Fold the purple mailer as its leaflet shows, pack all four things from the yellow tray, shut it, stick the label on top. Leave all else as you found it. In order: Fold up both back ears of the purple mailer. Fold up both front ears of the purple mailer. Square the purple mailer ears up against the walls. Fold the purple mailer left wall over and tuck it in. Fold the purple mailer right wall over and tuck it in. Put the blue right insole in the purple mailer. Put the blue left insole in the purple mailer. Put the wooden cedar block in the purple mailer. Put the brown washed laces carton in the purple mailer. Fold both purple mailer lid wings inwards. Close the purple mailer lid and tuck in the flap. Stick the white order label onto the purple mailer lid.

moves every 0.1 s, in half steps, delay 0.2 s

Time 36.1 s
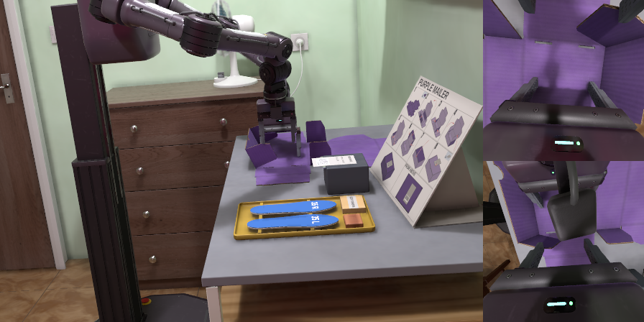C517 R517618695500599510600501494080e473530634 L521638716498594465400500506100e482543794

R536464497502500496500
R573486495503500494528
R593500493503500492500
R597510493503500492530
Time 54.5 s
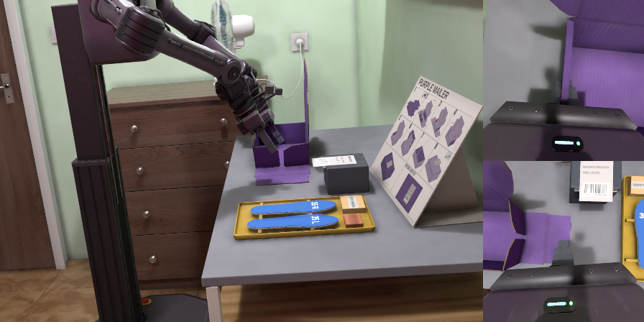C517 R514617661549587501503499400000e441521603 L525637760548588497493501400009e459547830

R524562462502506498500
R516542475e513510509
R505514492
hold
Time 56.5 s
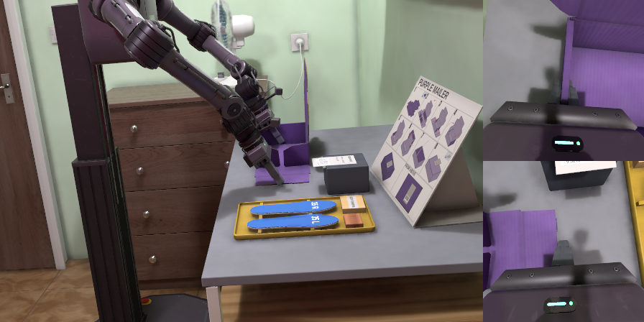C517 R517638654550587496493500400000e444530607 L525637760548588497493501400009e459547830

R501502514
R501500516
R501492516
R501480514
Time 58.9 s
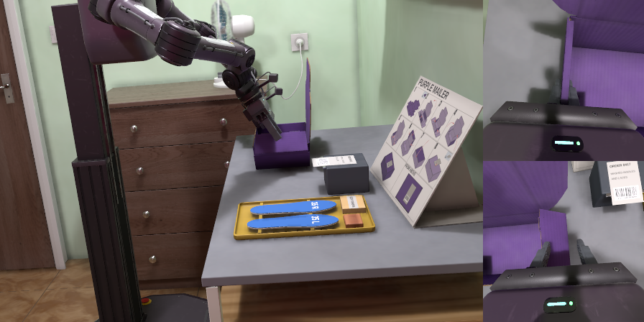C517 R519613687549587495492499400059e459532619 L525637761548588498494501400009e459547830

R501510528e516510522
R499504508
hold
hold
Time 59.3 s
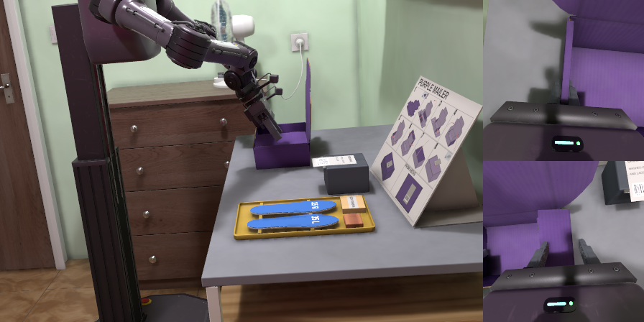C517 R520615695550587495492499400060e465535626 L525637761548588498494501400009e459547830

R498508500516500499500
R498514500530500499500
R498512498534500497500
R500510500533498495500
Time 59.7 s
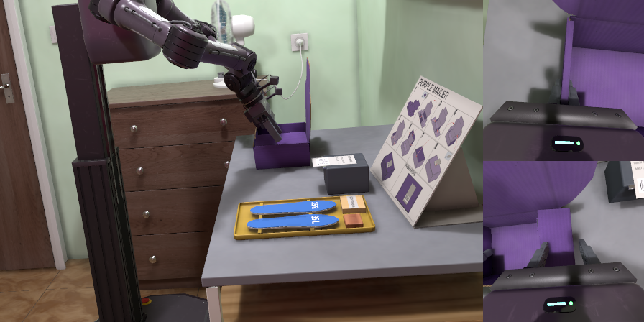C517 R520616695550587502492507401060e463534624 L525637761548588497494501400009e459547830

R502510504528498497500
R501510508522500498500
R501510516514500499500
R500510522e511506511
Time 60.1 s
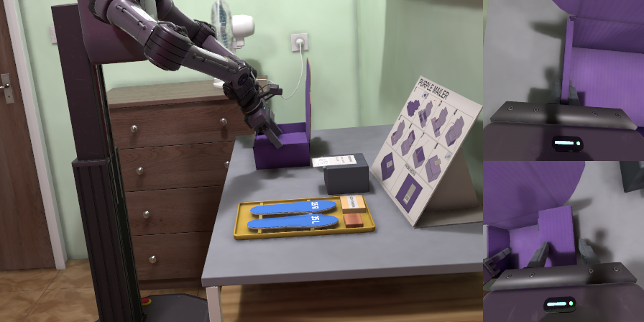C517 R520618696552583522493530405060e454533615 L525637761548587497494501400009e459547830

R500512522
R501514516498500500497
R499520506
R498524498494500499489
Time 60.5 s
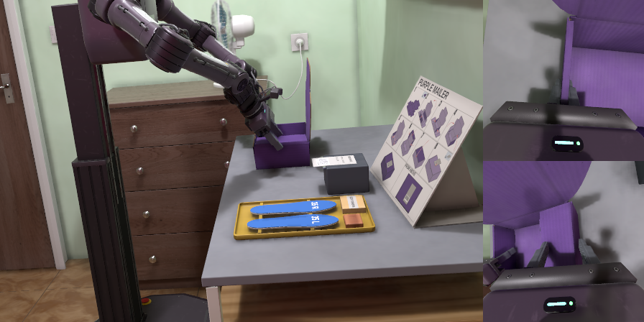C517 R520621700552582526493534406060e454535616 L525637761548587497494501400009e459547830

R499526494486500501500
R499528492480500502484
R499530492476500504500
R498530496472498503491
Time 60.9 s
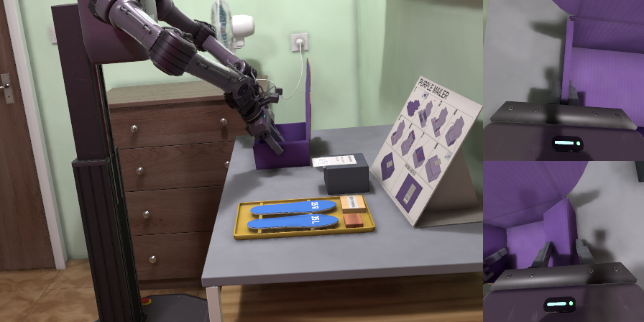C517 R520626699552583519493527404043e456537619 L525637761548587498494501400009e459547830

R499526492470500503500e532516545
R499524494470500503490e530516547
R499516490480500500490
R499512492494500501490
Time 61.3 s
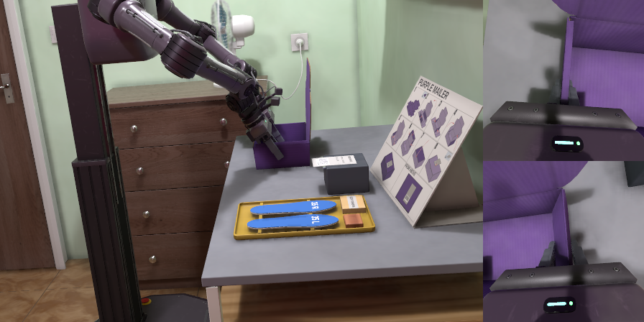C517 R520632698550587501493505400027e461540626 L525637761548587498494501400009e459547830

R499512490500500502490
R499510492500500500491 L500508498498500496508
hold
R498508496500502500495 L502510498
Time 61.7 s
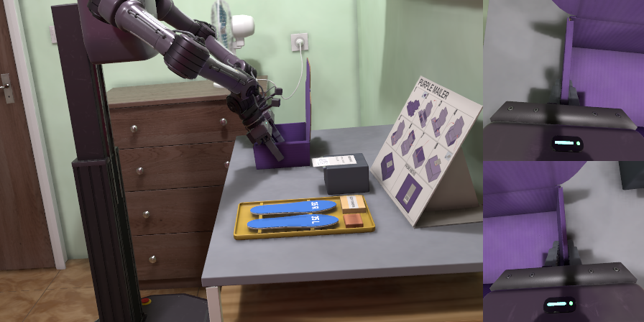C517 R520633696550587496493500400014e463541629 L525637761548587498494501400009e459547830

R498514496 L502512498
R498522498 L502516498
R498530498498500502500 L502520498
R498536500 L502524498
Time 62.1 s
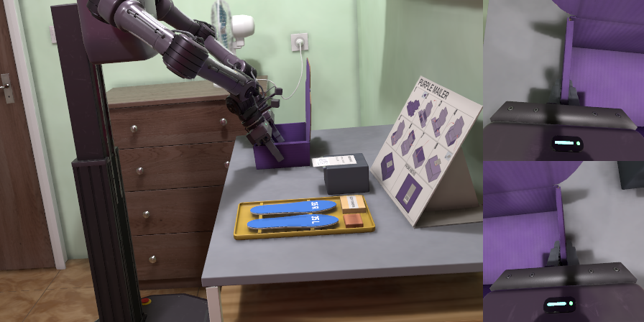C517 R520633696551586496493500400010e462541629 L525637761548588497494501400010e459547829

R500534500 L500528500
R500536500 L500530500
R500536500
hold
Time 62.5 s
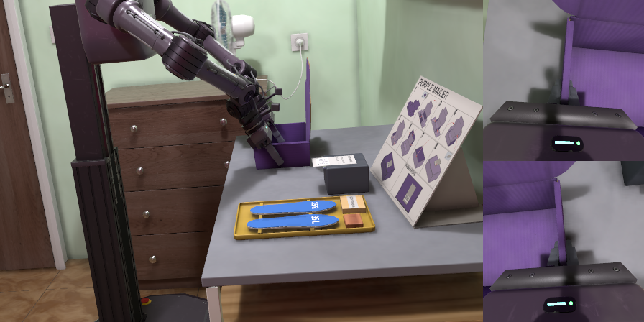C517 R520636696550587496493500400009e463542630 L525637761548587497494500400010e460547829

hold
hold
R502528500500500496506 L502530498500500496510
L502530498501500494506
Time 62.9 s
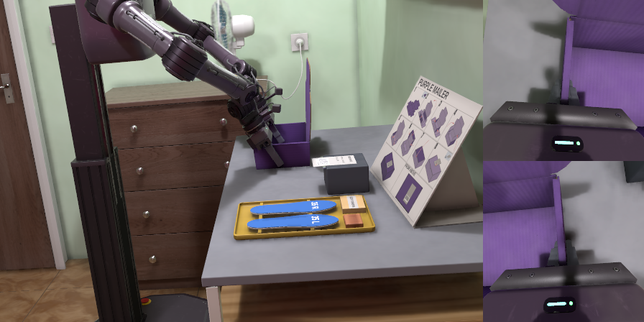C517 R519637696548587496493500400009e463543630 L525637761548588497494500400010e460547829

hold
hold
hold
hold
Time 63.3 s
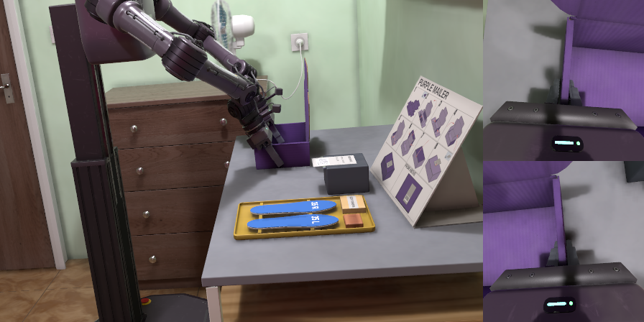C517 R519637696548588496493500400015e463543630 L525637761548588497494500400020e460548829

R504518498 L502522500
R504506498 L502510500
R504492498e506492499 L502496500
R504480498 L502484500e501488510
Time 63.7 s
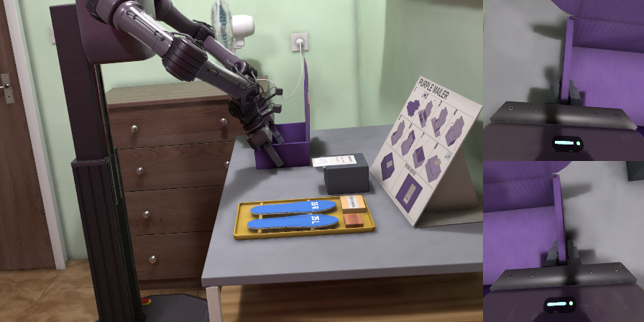C517 R519637696547588497493500400015e462543630 L525637760547588497494500400016e460548829

R502476500499500494493 L502478498499500492493
hold
R496494500
hold
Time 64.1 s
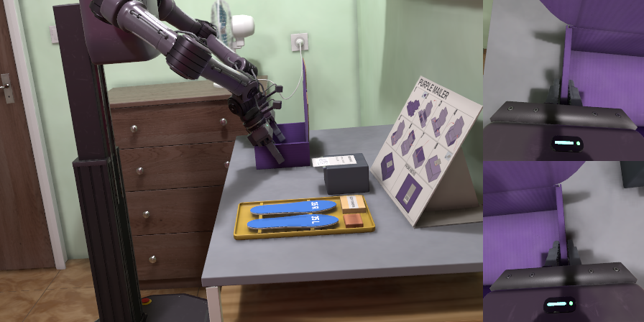C517 R520634696549587496493499400015e463541629 L526634760549587497493500400016e459546831

hold
L500500500
R500504500 L500504500
R498510500 L498510500
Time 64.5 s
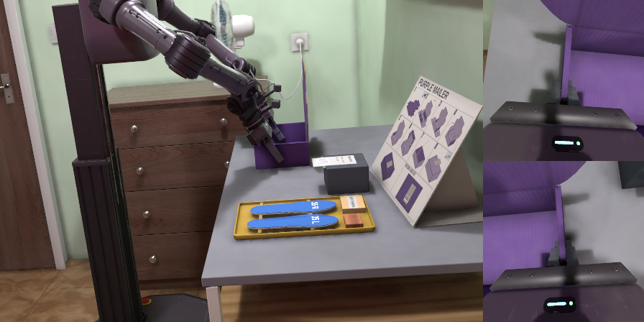C517 R520634696550587496493499400009e463541629 L525634761550586497493500400010e459546831

R496516500 L496516500
R496522500 L496524500
R496526500 L498526500
R498526502 L498526500
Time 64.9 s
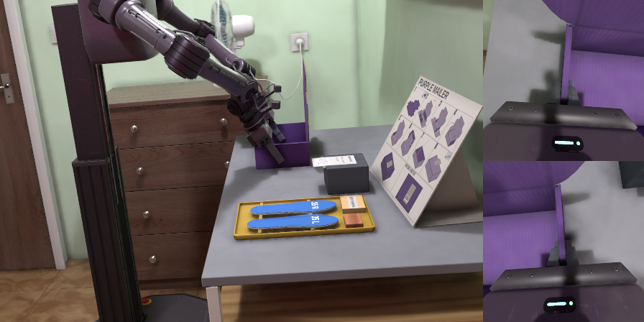C517 R520635696550586496493500400009e463541629 L525635761551586497493500400010e459546831

R498528500 L498530500
R498532500 L498534500
R498534500 L498538500
hold
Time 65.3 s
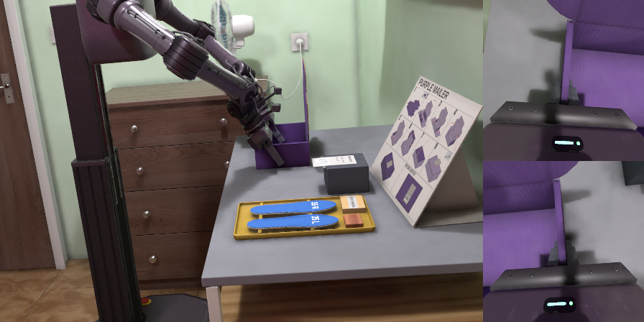C517 R520637696550587496493500400010e463542630 L525637760551586497494500400010e459547830

L498536500500500500500
hold
R500530500500500496503 L500534500500500496503
hold
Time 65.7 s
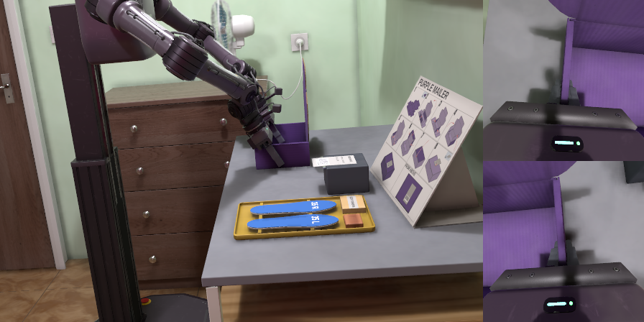C517 R520637696549587496493500400010e463543631 L525637760549587497494500400010e460547829

hold
L500534500
hold
L500534500500500496500
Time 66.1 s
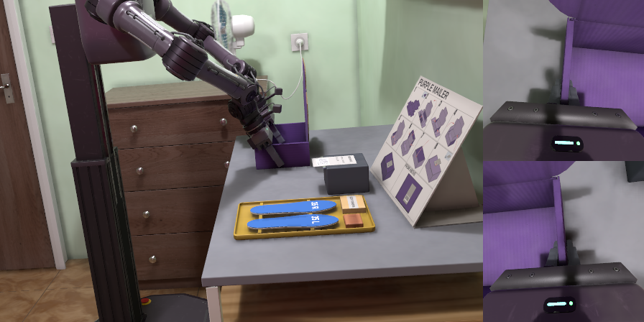C517 R520637696548588497493501400013e463543630 L525637760549587497494500400011e460547829

hold
hold
R500522498497500494503 L502526500
R500516498497500494497 L502520500501500494497
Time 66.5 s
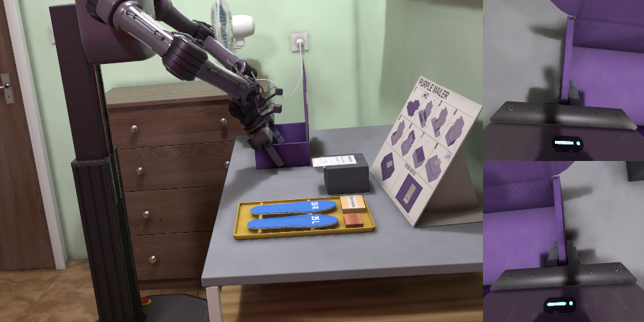C517 R520637696548588498493501400013e463543630 L525637760548588497494500400013e460548829

R502510498 L502512500
R502504498497500494496 L502508502
R502498498 L502502500
R500492500 L502496500501500494500
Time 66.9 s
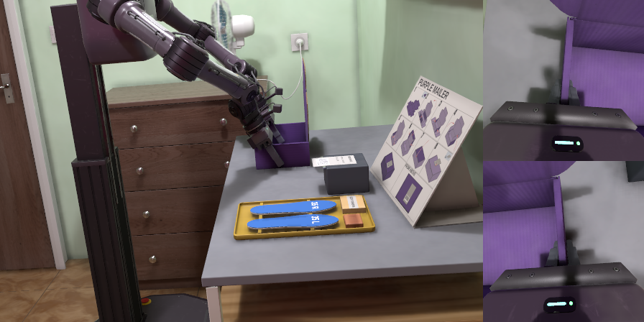C517 R520637696548588497493500400010e463543630 L525637760548588497493500400010e459547830

L500496500501500494497
hold
hold
R498498502
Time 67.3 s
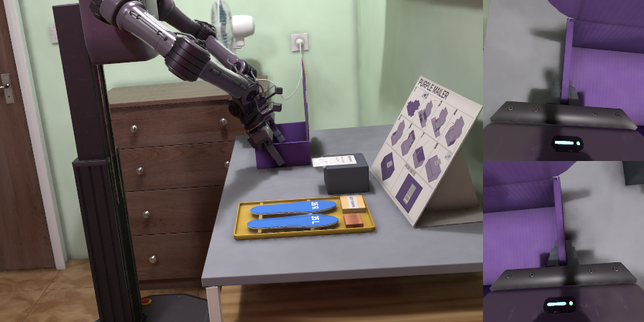C517 R520636695549587496493500400009e462543629 L525636760549587497493500400010e459547830

B500499500
B500491500
B500477500
B499464500
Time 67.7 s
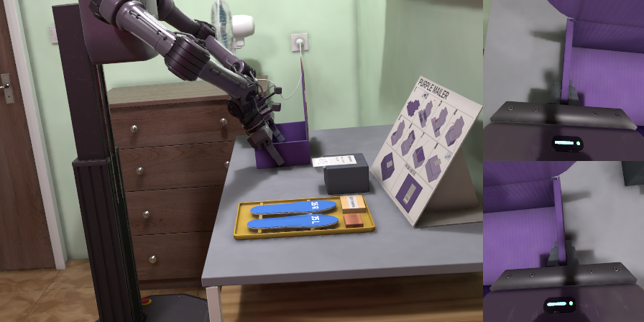C517 R520636695549587496493499400009e462542629 L525636760550587497493500400009e459547831

B499459500
B499463499
B499476499
hold
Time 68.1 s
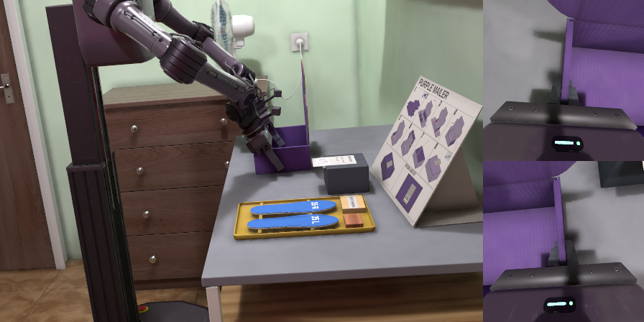C517 R519636679549587496493500400009e461542615 L524636744550587497493500400009e458547817

R498496520
hold
hold
hold
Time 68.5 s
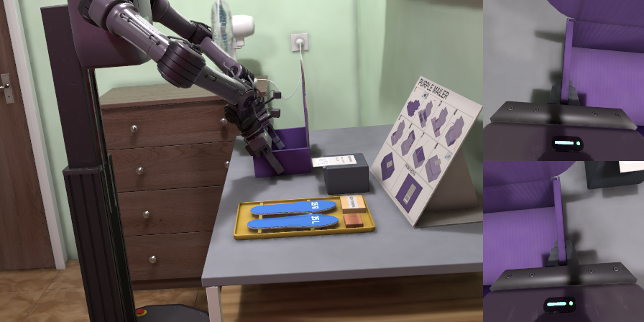C517 R518636676549587496493499400009e461543610 L523636741550586496493500400009e457546811

hold
hold
hold
hold
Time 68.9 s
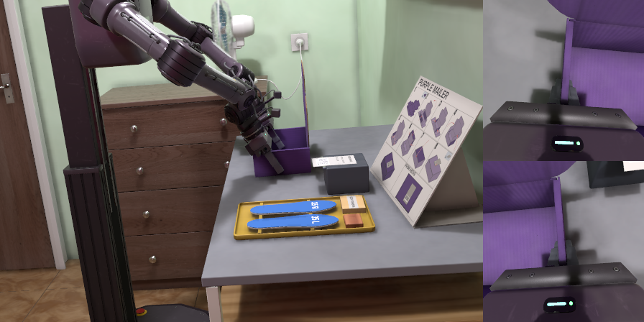C517 R518636676549587496493500400009e460542610 L523636741550587497493500400009e457547811

R498498502500500500521 L498500502500500500521
hold
hold
hold
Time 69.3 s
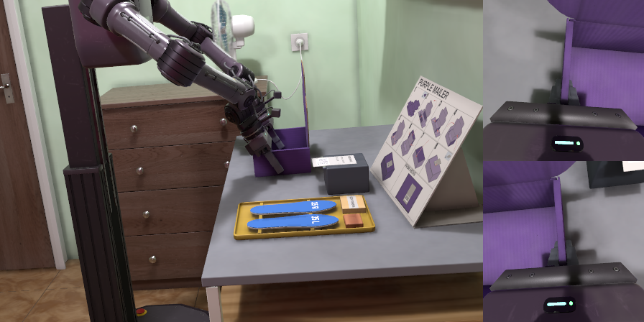C517 R518636676549587496493500400009e460542609 L523636741550587496493500400009e457547811

L498498500
hold
R498498500500500500506 L500498500500500498505
R498470500 L498470500
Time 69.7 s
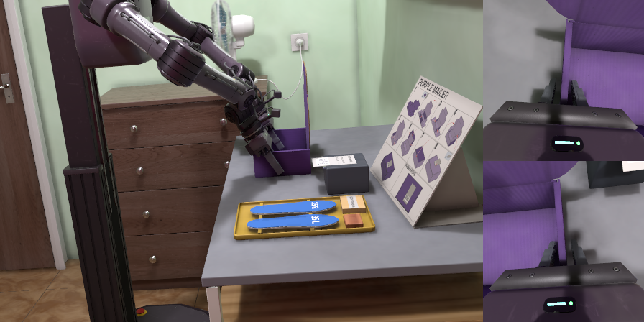C517 R518636676549587496493500400030e460542609 L523636741549587497493500400030e457547811

R498432500500500498506 L498430498500500500504
R498412498e499482486 L498410498500502500500
R498408498500500500505e505482492 L498410500498504498500
R496426480500500502500e497482486 L502426504498510498500
